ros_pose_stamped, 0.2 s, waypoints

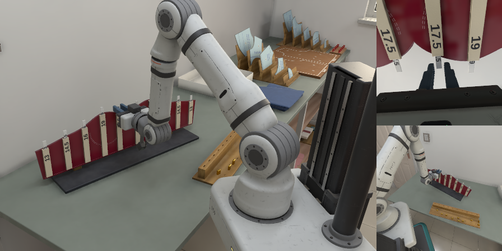R 369 -529 213, 45 -89 0, 89 45 0, 19. Base. Camera 461 682 768, -25 -85 -46, -97 26 4
pose: {position: {x: 0.3692, y: -0.5285, z: 0.2126}, orientation: {x: 0.371, y: 0.601, z: -0.373, w: 0.602}}
gripper: {position: 0.0188}
base: {forward: 0.0000, left: 0.0000, turn_left: 0.000}

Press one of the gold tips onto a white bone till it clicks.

pose: {position: {x: 0.3651, y: -0.5269, z: 0.2336}, orientation: {x: 0.368, y: 0.610, z: -0.376, w: 0.593}}
gripper: {position: 0.0128}
base: {forward: 0.0001, left: 0.0000, turn_left: 0.000}
